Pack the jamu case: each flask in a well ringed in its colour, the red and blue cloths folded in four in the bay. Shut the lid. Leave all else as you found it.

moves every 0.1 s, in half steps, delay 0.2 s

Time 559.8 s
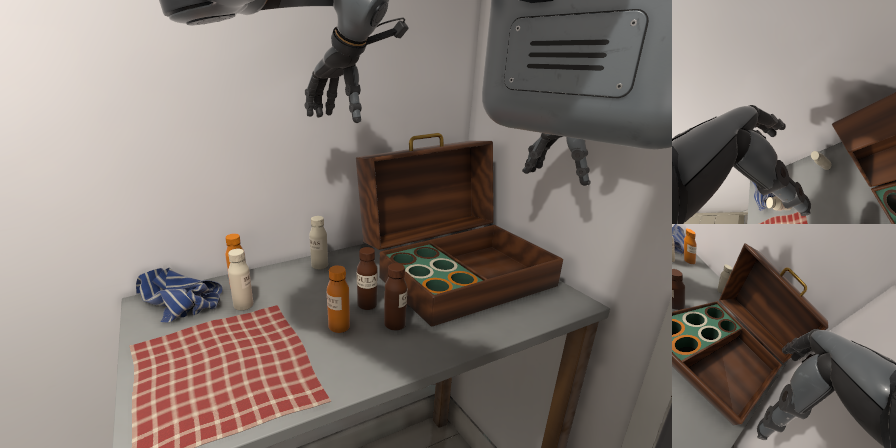C524 R611566462500600500444499583096t517487622i529606624m506607625r482607621e656530360 L498534472500600500556500417096t517513622i529394623m506393625r482393621e462482377

hold
L502500500
L508504499500498494500
L516510497501494486500
L528516496502490476500e498510496
L538518497504484468500e500510498
L548520496503478458500e498510496
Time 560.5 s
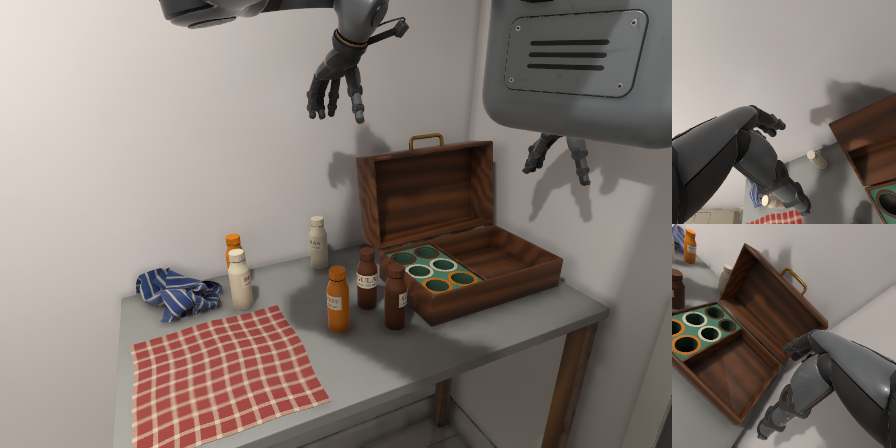C524 R611566462500600500444499583096t517487622i529606624m506607625r482607621e656530360 L501536472507600501558496419096t517513622i529394623m506393625r482393621e462484376

L561522493502474448500e498518494
L571520491501470440500e499524492
L583514488497464428500e499532488
L591504487493456413500e497540482
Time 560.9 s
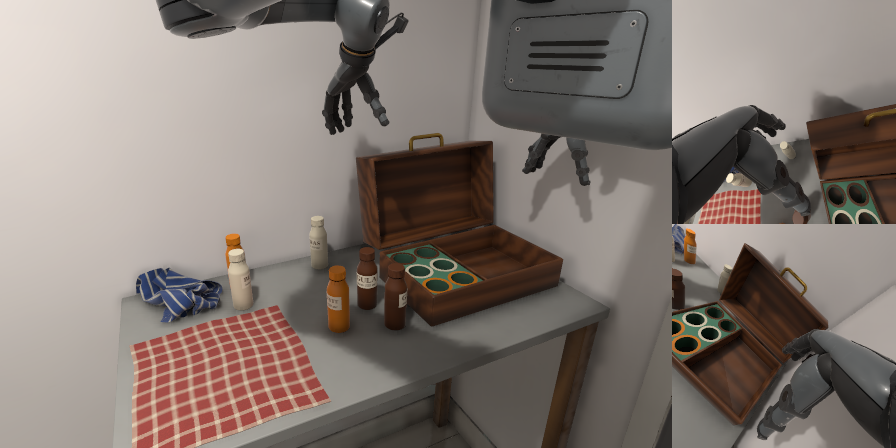C524 R611566462500600500444499583096t517487622i529606624m506607625r482607621e656530360 L514540471540591507567476430096t517513622i529394623m506393625r482393621e462488375

L597486487488448399500e496548476
L593464489481442386500e496554470
L577440496473436374500e497558462
L548426504468432367500e498562452
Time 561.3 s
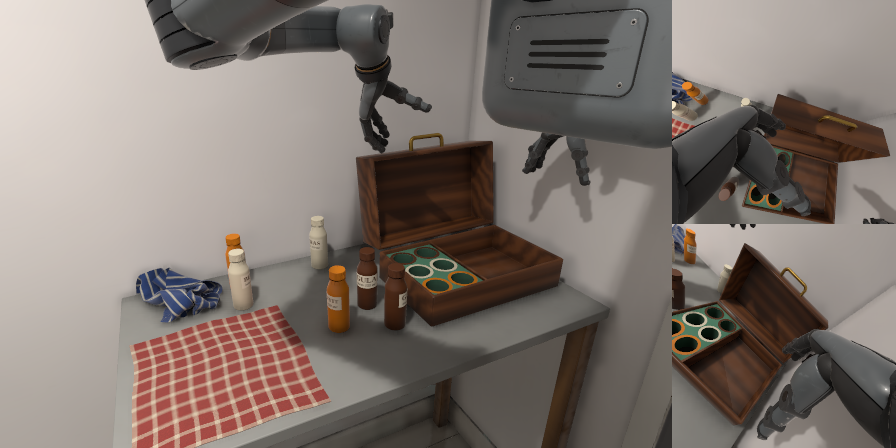C524 R611566462500600500444499583096t517487622i529606624m506607625r482607621e656530360 L533539469580556522559435452096t517513622i529394623m506393625r482393621e462495372

L507422511460428363500e500566446
L465430517454426360500e501566438
L424452520448424362500e505564434
L394486518442424361500e509562432
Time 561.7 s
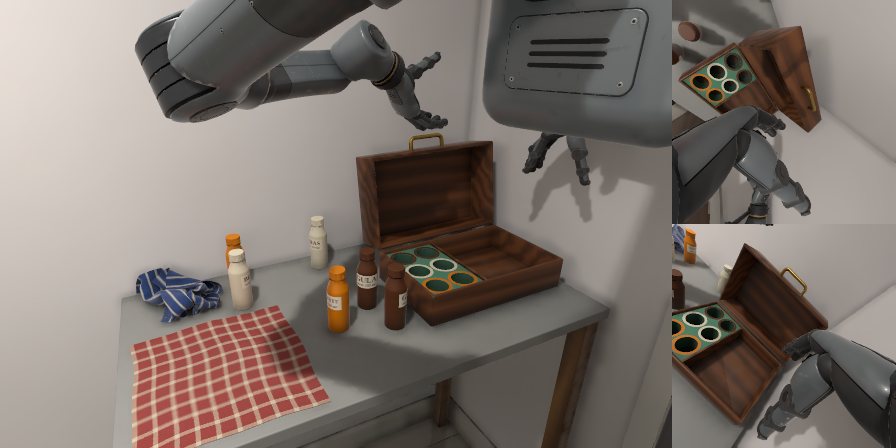C524 R611566462500600500444499583096t517487622i529606624m506607625r482607621e656529360 L544522471576482563486402488096t517513622i529394623m506393625r482393621e461507363

L377524509440426363500
L368566496438426367500
L373598476437424373500e519548429
L391622456437426381500e521542431
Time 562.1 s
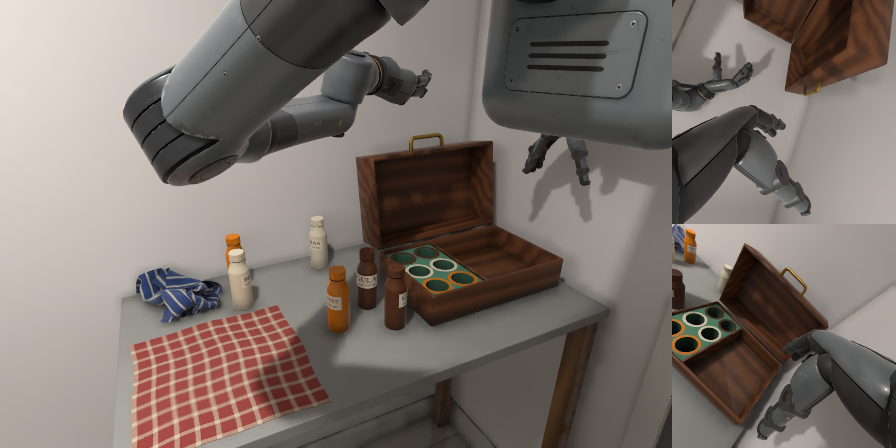C524 R611566462500600500444499583096t517487622i529606624m506607625r482607621e656530360 L517520476488484598406469484096t517513622i529394623m506393625r482393621e463522345

L411640435438428389500e523536434
L436642421441432401500
L459638409443436411500
L479628402446440422500e518520447
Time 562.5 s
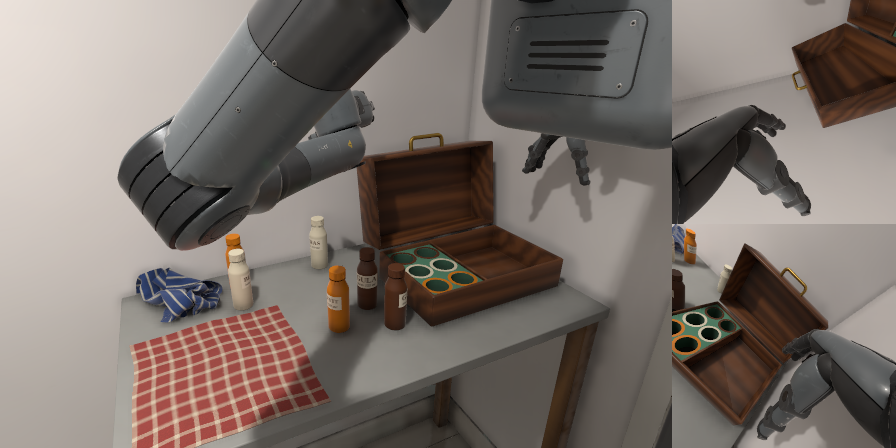C524 R611566462500600500444499583096t517487622i529606624m506607625r482607621e656530360 L494550464456556571430528434096t517513622i529394623m506393625r482393621e468530331

L495612403451446434500e515514455
L507592410456454447500e515510463
L512572421461462457500e512506469
L515554435468470468500e510504477
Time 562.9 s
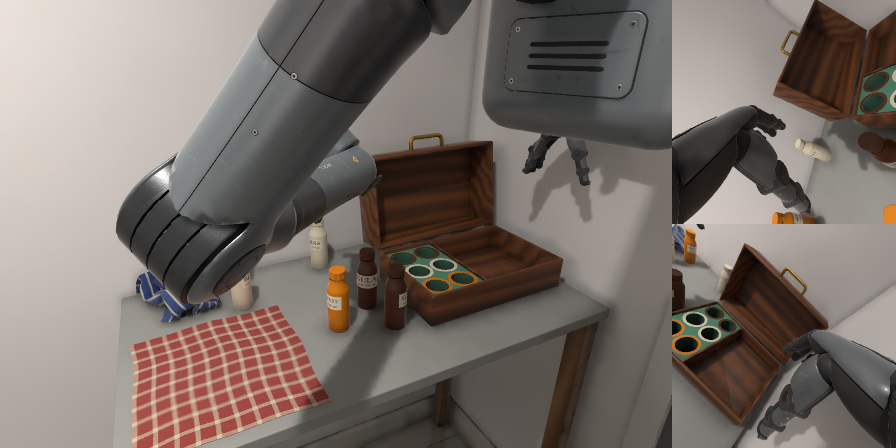C524 R611566462500600500444499583096t517487622i529606624m506607625r482607621e656530360 L491578442479595525482522404096t517513622i529394623m506393625r482393621e472533320

L512538451476478478500
L508522469485488487500
L505508486
L500502496498498500500
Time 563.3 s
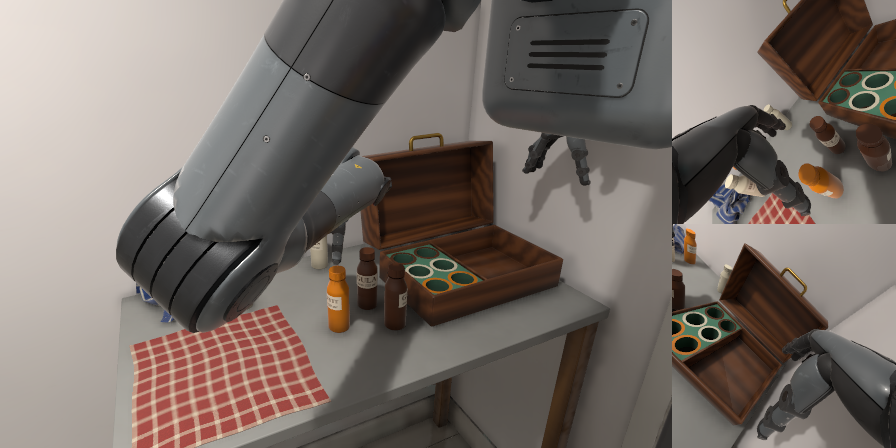C524 R611566462500600501444499583096t517487622i529606624m506607625r482607621e656530360 L495589428499600502506502400096t517513622i529394623m506393625r482393621e473534316

hold
L500500502500500500500
Lm500501500r500501500
L498510500t500495502i499506501m500506500r501506500
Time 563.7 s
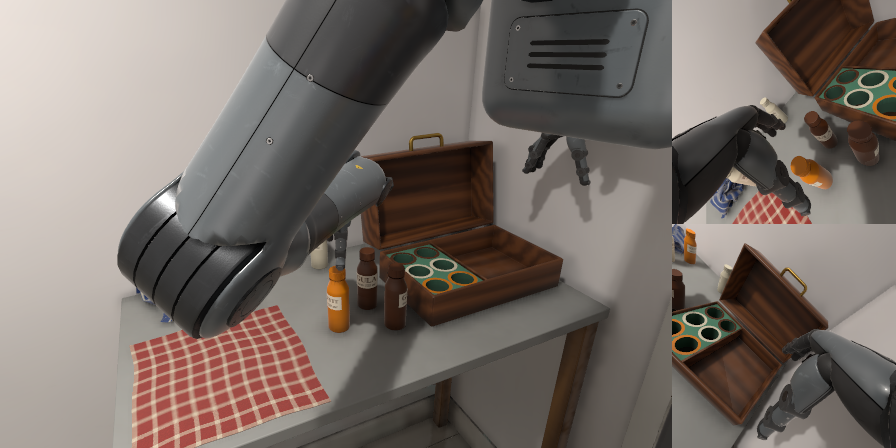C524 R611566462500600501444499583096t517487622i529606624m506607625r482607621e656530360 L495590427500600500507500400096t517513622i529394623m506393625r482393621e474534316

L496524498t500489502i499511501m500512500r501511500
L496538496500502500500i499511501m500512500r501512500
L496546498t500489500i499512500m500512500r501512500
L496546498t500490500i499512500m500512500r501512500
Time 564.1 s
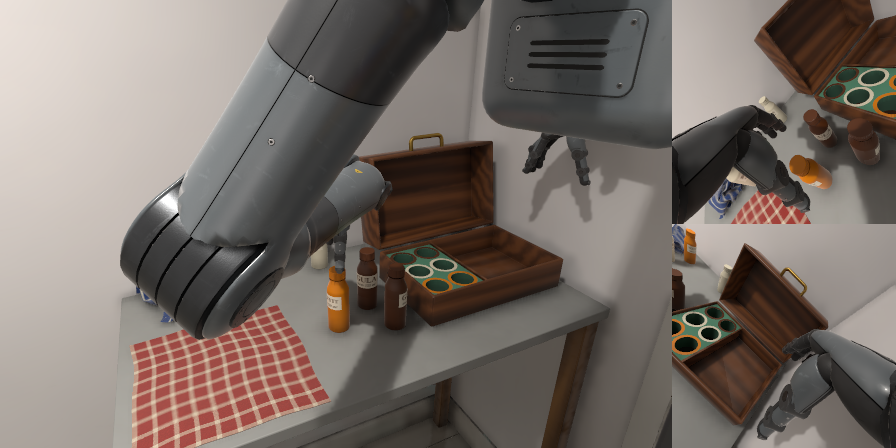C524 R611566462500600501444499583096t517487622i529606624m506607625r482607621e656530360 L495593426500600500507500400086t517505624i528403625m506402625r483402621e475535316

L498540500t500490500i499511500m500512500r501512500
L500528500t500489500i499511500m500512500r501512500
Lt500489500i499512500m500512500r501512500
Lt500490500i499512500m500512500r501512500
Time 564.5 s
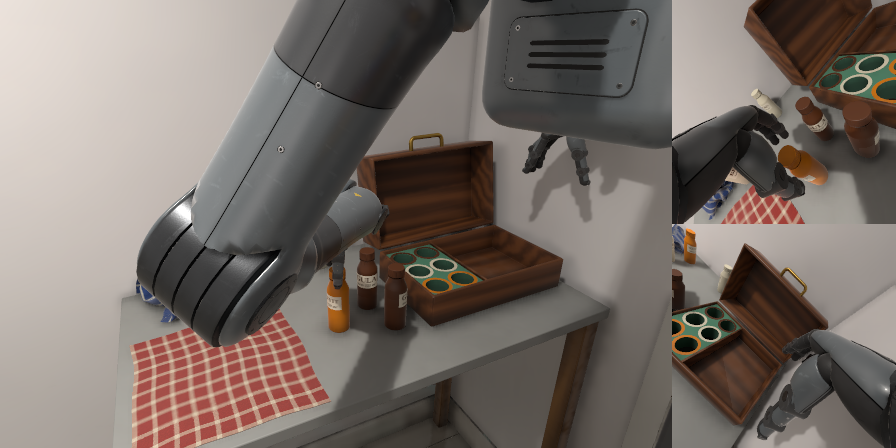C524 R611566462500600501444499583096t517487622i529606624m506607625r482607621e656530360 L494603426500600500506500400060t517493624i527417625m506417625r484417621e477537316

Lt500491500i499512500m500512500r501512500
Lt500490500i499512500m500512500r501512500
L500500500t500490500i499506500m500505500r500505500
Lt500489500i499505500m500505500r500505500
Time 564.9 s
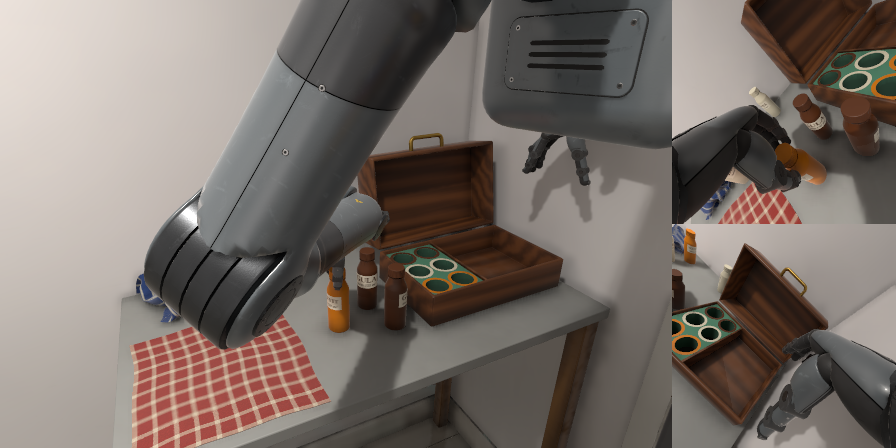C524 R611566462500600501444499583096t517487622i529606624m506607625r482607621e656530360 L494603426500600500506500400033t517481624i525432625m506432625r486432621e477537316

Lt501492498i499507498m500502499r500505500
Lt502477493i499517494m500507497
Lt504468487i498523491m500510495
Lt503474491i499518493m500507497
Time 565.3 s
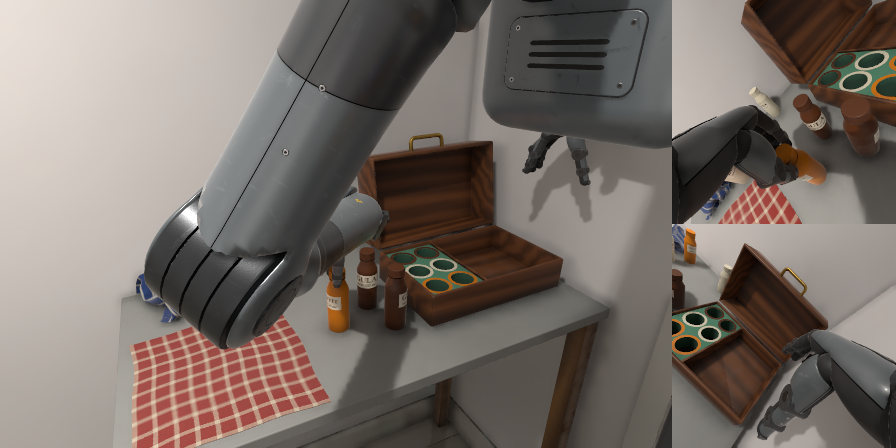C524 R611566462500600501444499583096t517487622i529606624m506607625r482607621e656530360 L494603426500600500506500400025t517476624i525434626m506436625r486439621e477537316

Lt504471490i498522493m500511497r500504500
hold
Lt505471490
hold
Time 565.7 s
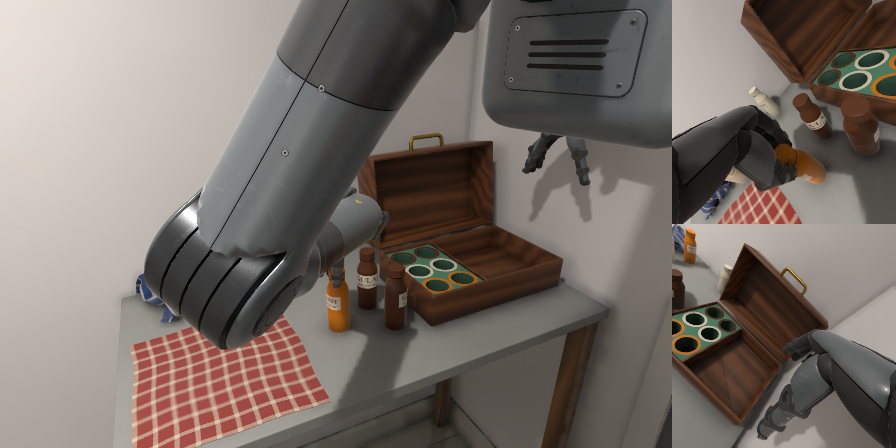C524 R611566462500600500444499583096t517487622i529606624m506607625r482607621e656530360 L494603426500600500506500400022t516475623i525436625m506437625r487443621e477537316

Lt505474492i498519493m500508496
Lt504477493i499517494m500508497
Lt504479494i499516494m500507497
Lt503480495i499515495m500506498
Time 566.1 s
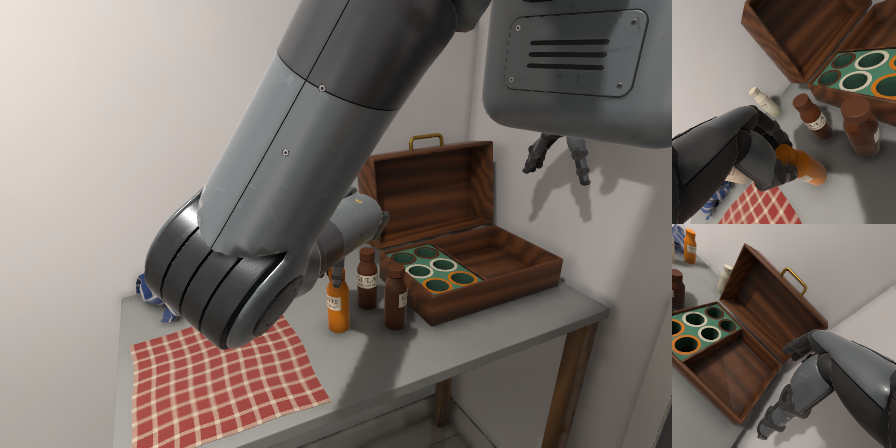C524 R611566462500600501444499583096t517487622i529606624m506607625r482607621e656530360 L494603426500600500506500400023t516476624i525436626m506438625r487445621e477537316

Lt503481495
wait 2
L500496500t503478494i499515495
L500482500t504477494i499516495
L500462500
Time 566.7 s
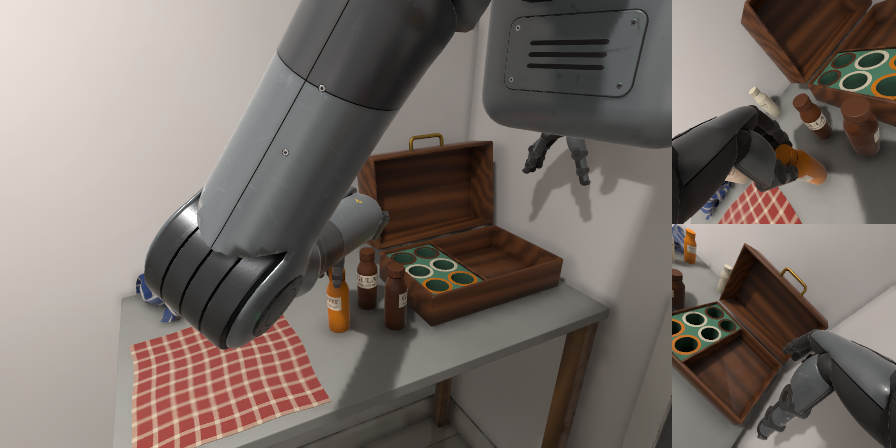C524 R611566462500600501444499583096t517487622i529606624m506607625r482607621e656530360 L494603426500600500506500400023t517477624i525436625m506438625r487445621e477537316

L500434500m500507497
L498412500t503476493i499517494
L500400500t503473492i498519493m500508497e466472501
L502396500t504471491i498520493e465472507
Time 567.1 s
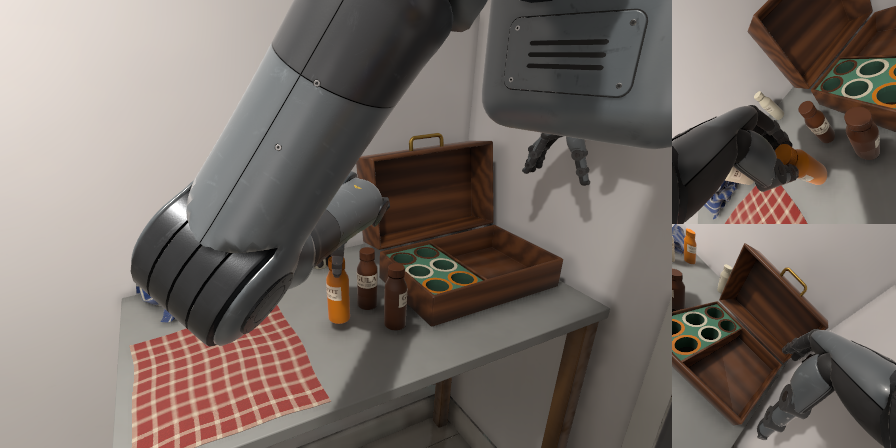C524 R611566462500600500444499583096t517487622i529606624m506607625r482607621e656530360 L494593426500600500506500400023t517476624i525436626m506438625r487445621e474534315

L508396503t504469490i498521492m500509497
L519404509
L550444524t504471490
L579480540t505472491i498520493
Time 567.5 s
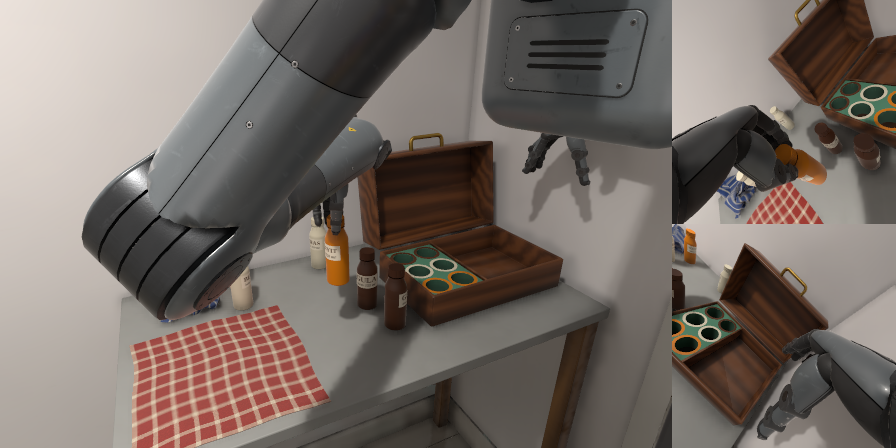C524 R610566462500600500444499583096t517487622i529606624m506607625r482607621e656530360 L495570427500600500506500400023t517476624i525436625m506438625r487445621e468529318

L593506545t505473491i498519493m500508496
L597514545t504475492
L599518538t503476493i499518494m500507497
L600518530e548522558
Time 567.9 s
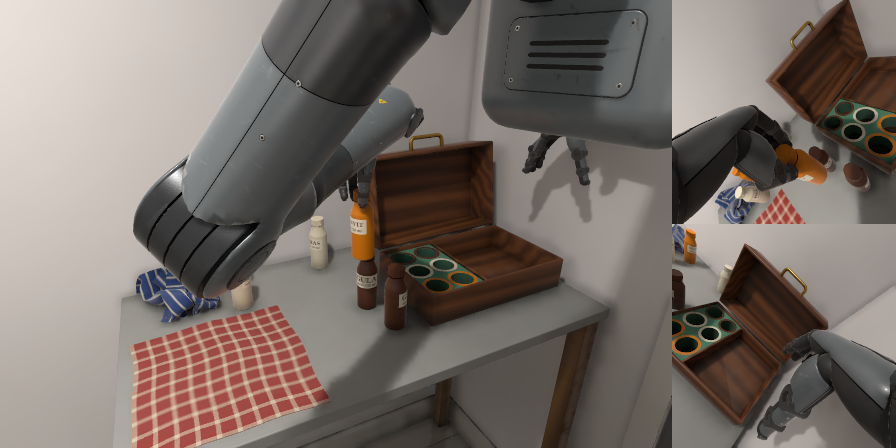C524 R611566462500600501444499583096t517487622i529606624m506607625r482607621e656530360 L512567435500600500506500400023t517476624i525436626m506438625r487445621e476536333

L601518522t503474492e550518552
L601516516e555516544
L604516510e557516538
L602518506e558514534
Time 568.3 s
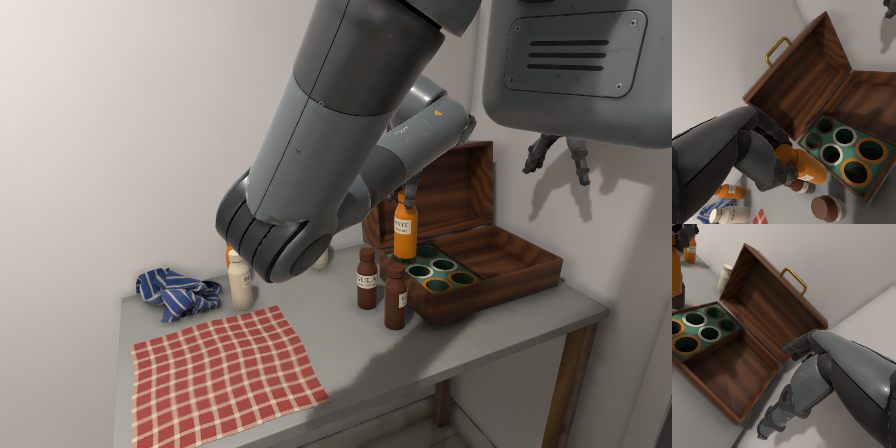C524 R611566462500600501444499583096t517487622i529606624m506607625r482607621e656530360 L531571441499600500506500400023t517476624i525436626m506438625r487445621e484540342

L598520503e558510530
L586520501t504475493e552506526
L552528500
L520532500
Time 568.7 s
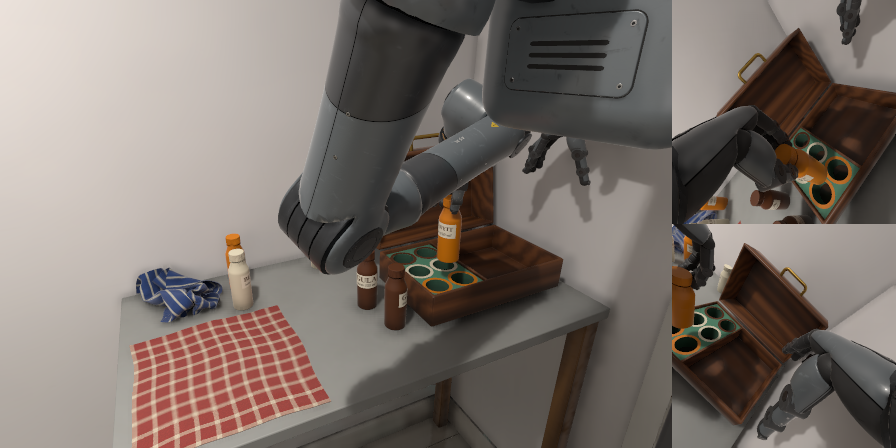C524 R611566462500600500444499583096t517487622i529606624m506607625r482607621e656530360 L556576443499600500506500400023t517476624i525436626m506438625r487445621e500543352

L502522498
hold
hold
hold
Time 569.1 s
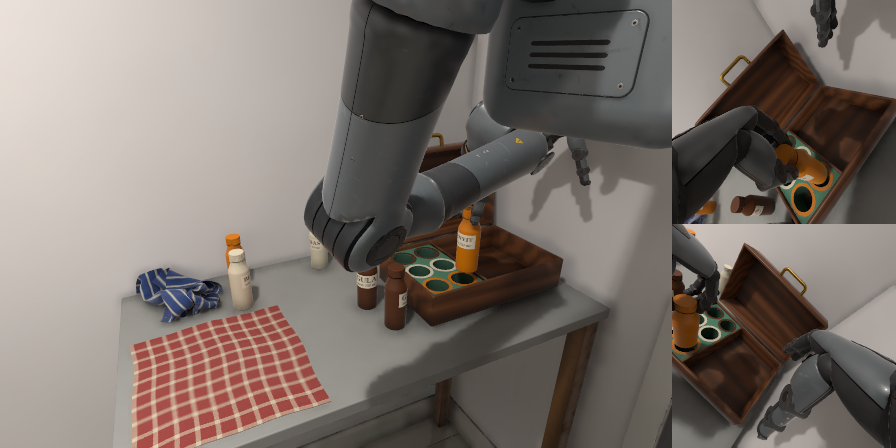C524 R611566462500600500444499583096t517487622i529606624m506607625r482607621e656530360 L561581443499600500506500400023t517476624i525436626m506438625r487445621e502543352

L498510500
L496522500500500498500
L496526500
L498526500
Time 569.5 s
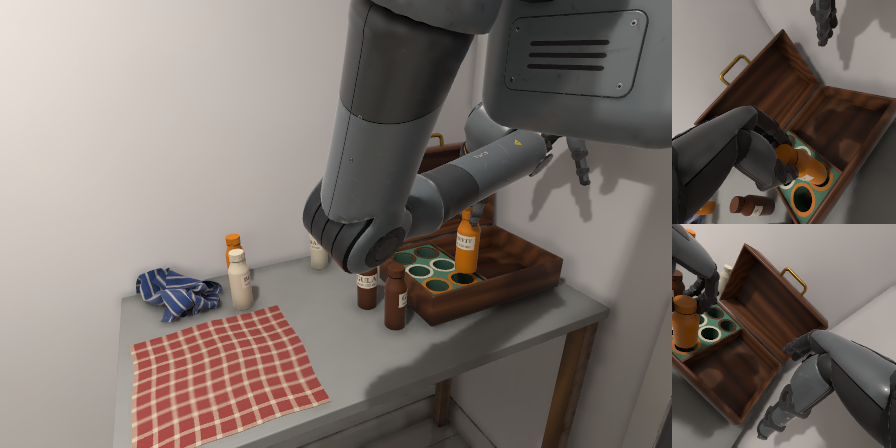C524 R611566462500600501444499583096t517487622i529606624m506607625r482607621e656530360 L561582443500600500506500400023t517476624i525436626m506438625r487445621e502543352

L500532500
L500542500
L500548498t503476493
L500546498
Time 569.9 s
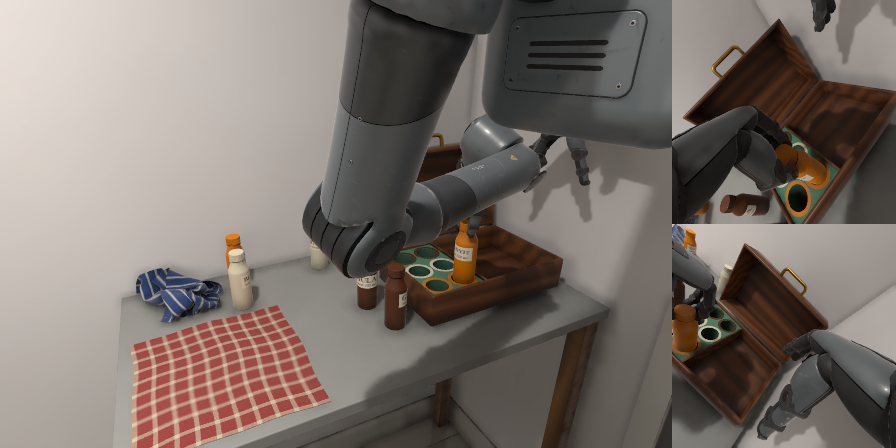C524 R611566462500600501444499583096t517487622i529606624m506607625r482607621e656530360 L560589443501600500506500400023t517476624i525436626m506438625r487445621e502544350

L500534500
L500522500e500498502
L500512498e498498504
hold
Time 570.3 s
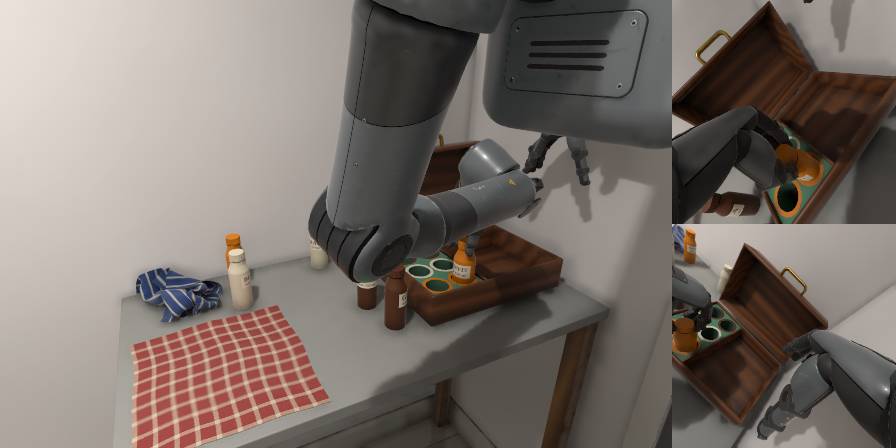C524 R611566462500600500444499583096t517487622i529606624m506607625r482607621e656530360 L560599443500600500506500400023t517476624i525436626m506438625r487445621e503544349

hold
L500498500
Lt502481495i499514495m500505498
Lt501494499i500505499m500502500
L500496500t500501500i500499500m500499500r500499500
Lt500501500r500498500
L500494500t500501500i500498500m500498500r500497500
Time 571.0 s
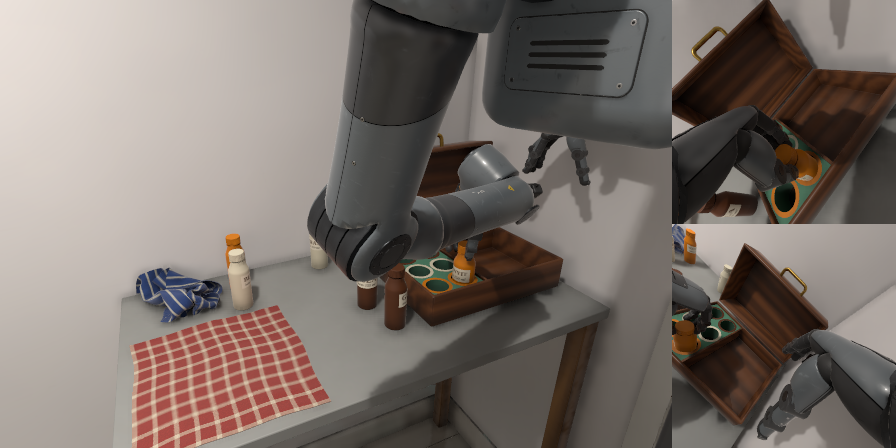C524 R611566462500600500444499583096t517487622i529606624m506607625r482607621e656530360 L560600443500600500506500400024t517477624i525436626m506438625r487445621e503544349

L500480500t500502500i500498500m500497500r500497500
L492466499t500504499i501494499m500493499r499493500
L462468501t500508499i501489499m500488499r499485500
L428476503t500511500i501486499m500485500r498482500
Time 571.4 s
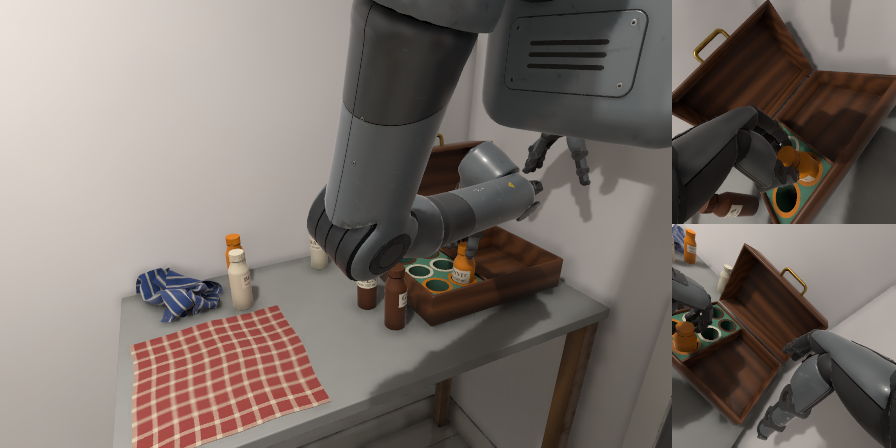C524 R611566462500600500444499583096t517487622i529606624m506607625r482607621e656530360 L560598443501600500506500400029t517479624i525433626m506435625r486442621e503544350

L406488503t500510500i501488499m500486500r499486500
L393496504t500505500i501493500r499487500e436484477
L391502506t500501500e435478479
L393502506e442476478
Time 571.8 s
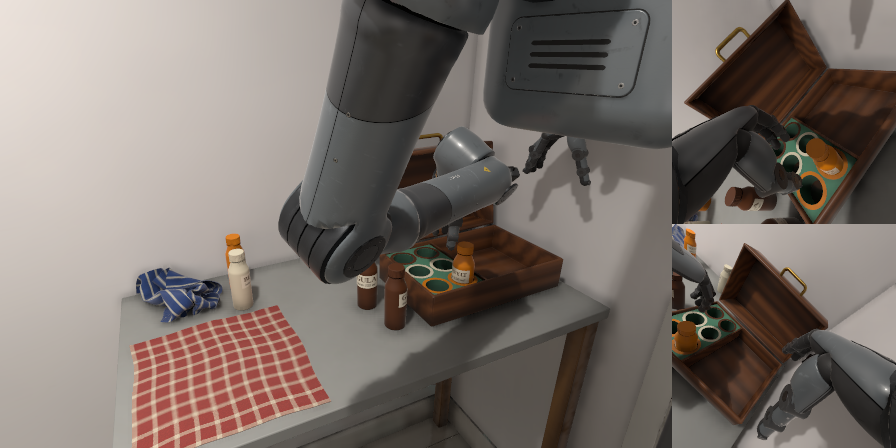C524 R611566462500600500444499583096t517487622i529606624m506607625r482607621e656530360 L544592443501600500506500400056t517491623i527418624m506418625r485423621e490542345

L395500504e446476478
L393500506
L395500506
L391500506
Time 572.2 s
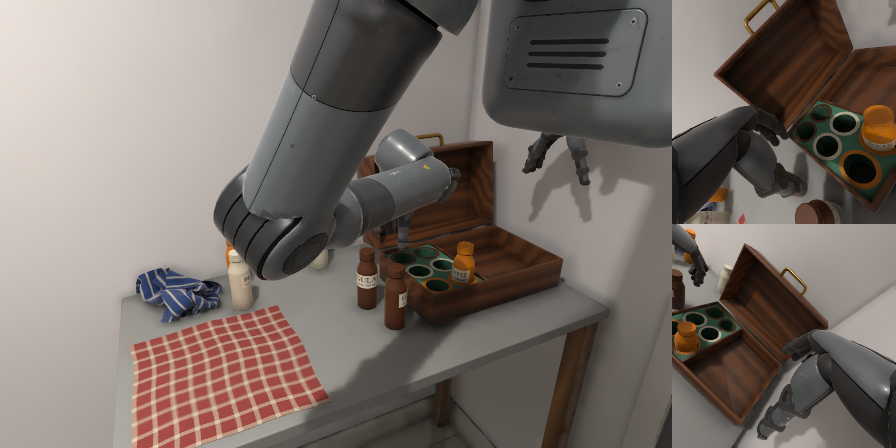C524 R611566462500600500444499583096t517487622i529606624m506607625r482607621e656530360 L520593444501600500506500400059t517491624i527416625m506416624r484416621e478536340

L393502504
L393502504
L393500504e458462493
L393500504
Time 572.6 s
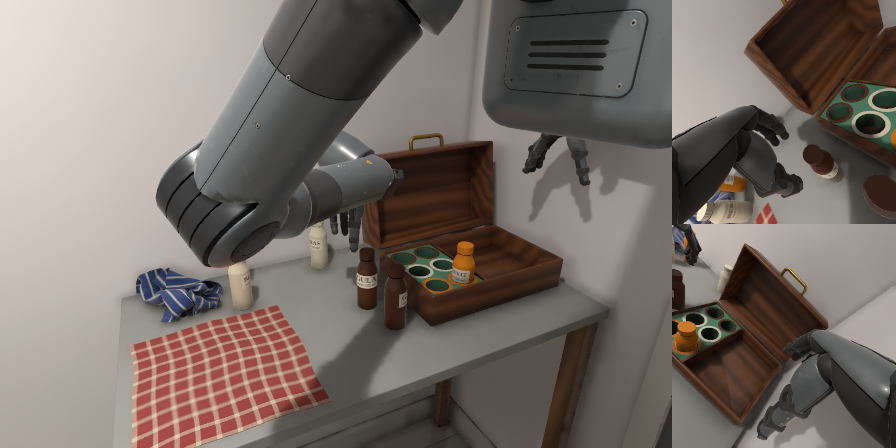C524 R611566462500600501444499583096t517487622i529606624m506607625r482607621e656530360 L496593445501600500506500400059t517491624i527416625m506416624r484416621e469530336

L393502506
L393502506
L395500506
L395500504500500502500
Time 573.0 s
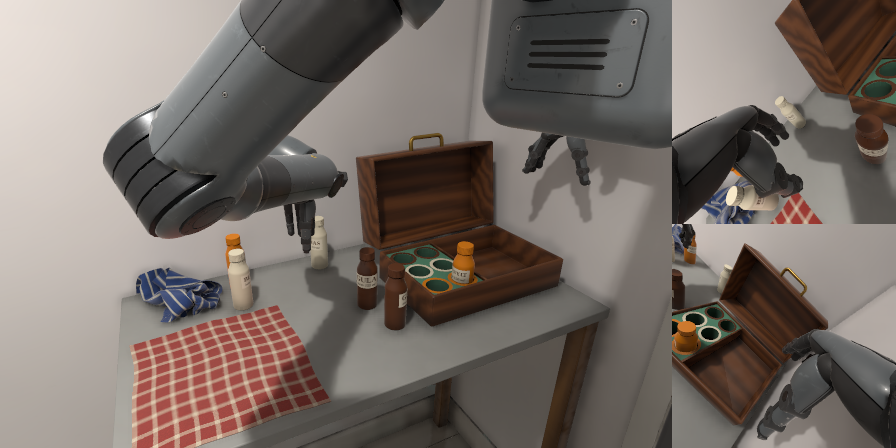C524 R611566462500600501444499583096t517487622i529606624m506607625r482607621e656530360 L473593447501600500506500400059t517491624i527416625m506416624r484416621e461522336

L397500504
L407500505
L426500502
L452500502
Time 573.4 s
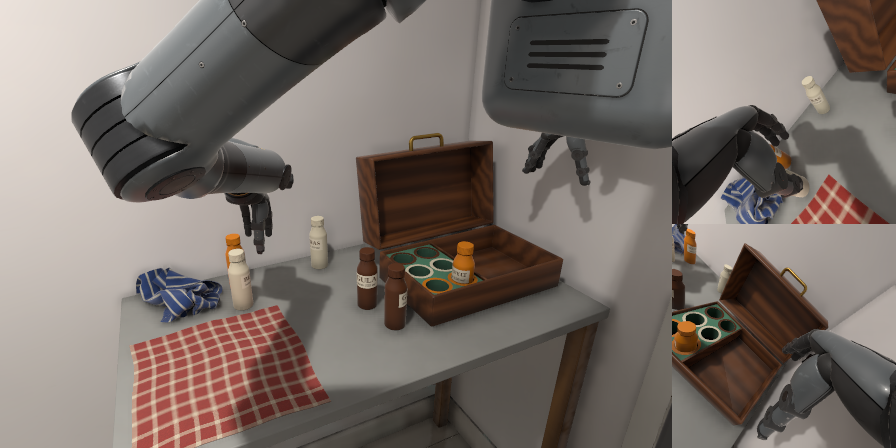C524 R611566462500600501444499583096t517487622i529606624m506607625r482607621e656530360 L453593447500600500506500400059t517491624i527416625m506416624r484416621e458516339

L476500500
L494500500
hold
hold
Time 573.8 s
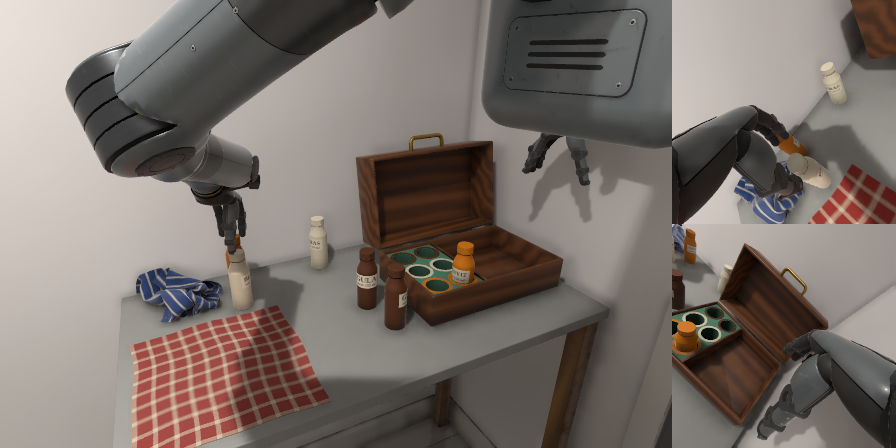C524 R611566462500600501444499583096t517487622i529606624m506607625r482607621e656530360 L441593448500600500506500400059t517491624i527416625m506416624r484416621e456513342

L500510500t500496500i500502500m500503500r500503500
L500522500t500490500i499508500m500508500r501508500
L500530498t500487500i499512500m500512500r501512500
L500532498t500489500i499512500m500512500r501512500
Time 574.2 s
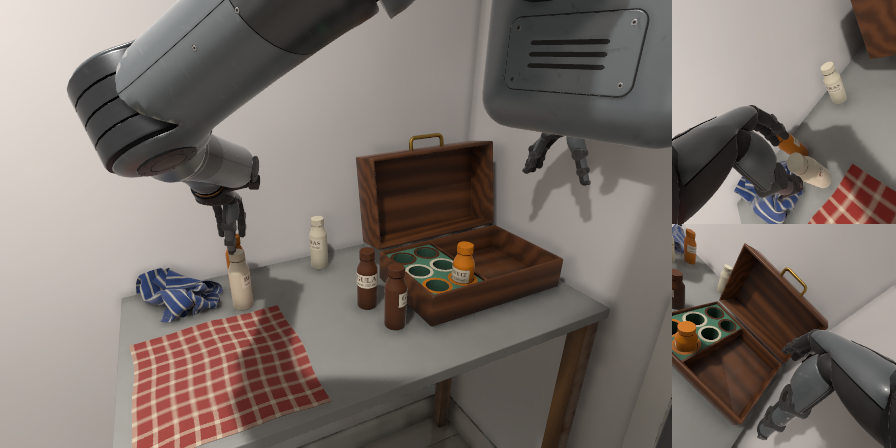C524 R611566462500600501444499583096t517487622i529606624m506607625r482607621e656530360 L441594448500600500506500400055t517489624i527417625m506417624r484417621e457514342

L500530498t500490500i499513500m500512500r501513500
L500524498t500491500i499512500m500512500r501511500
L502514500t500491500i499506500m500505500r501506499
Lt500499499i500503499m500499500r500505499
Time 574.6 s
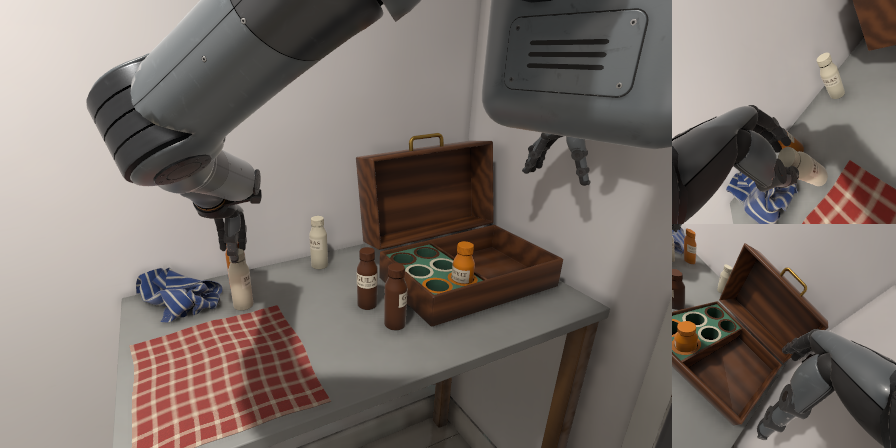C524 R611566462500600501444499583096t517487622i529606624m506607625r482607621e656530360 L441601448500600500506500400027t517476624i525432625m506432625r486433622e459516344

Lt502484495i499510496m500503498
Lt504469488i498519493m500508496
Lt506459482i498524490m500512495
Lt506461483
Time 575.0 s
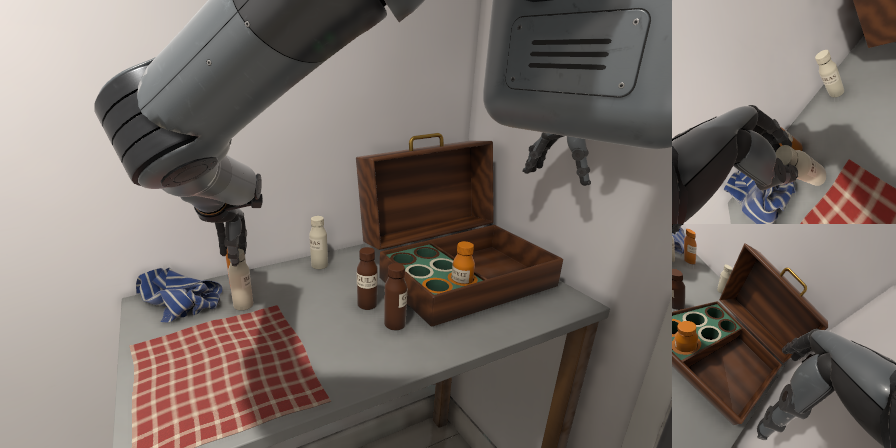C524 R611566462500600501444499583096t517487622i529606624m506607625r482607621e656530360 L441602448500600500506500400025t516475624i525434625m506434625r486439621e459517344

Li498526490m500513496r500502500
L498502498m500513495
L498500498t507462483
L500486500
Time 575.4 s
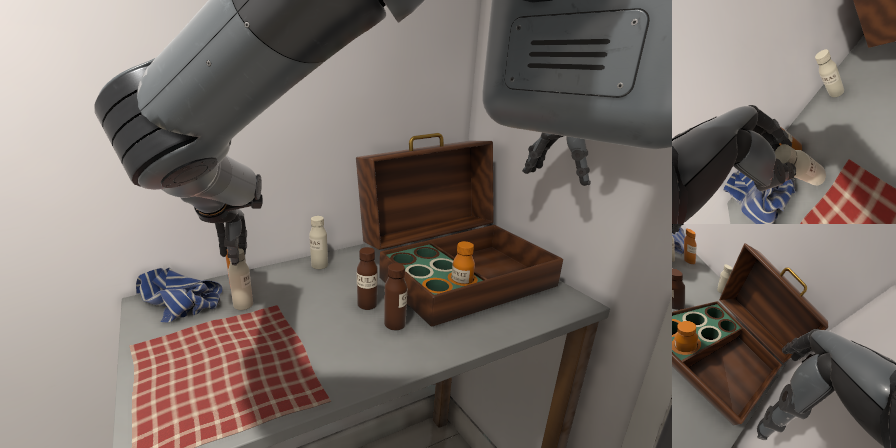C524 R611566462500600501444499583096t517487622i529606624m506607625r482607621e656530360 L441602448500600500506500400021t515472623i525434625m506434624r486440621e459517344

L510468503
L539460511t507464484i498525490e491490489
L571462515
L591464519t507465485i498524491m500512495
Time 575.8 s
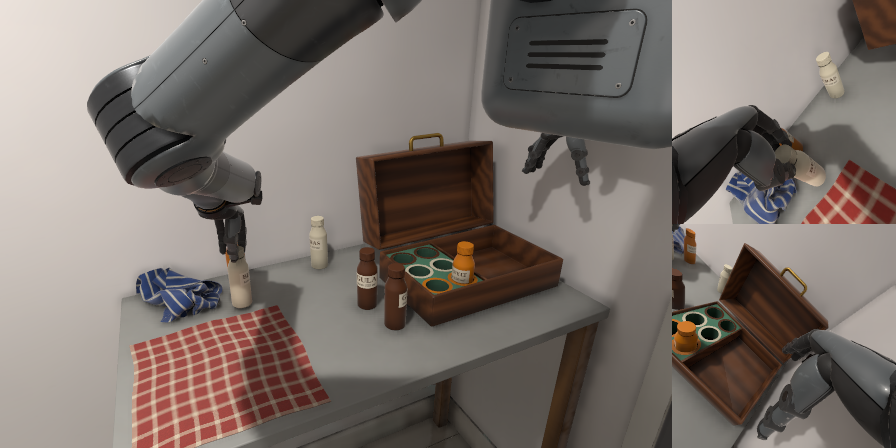C524 R610566463500600500444500583096t517487622i529606624m506607625r482607621e656529360 L443598448500600500506500400021t515472623i525435625m506434624r486442620e458515342

L601468522t507466486
L601470522i498523491
L599470521
L597470519t507467486
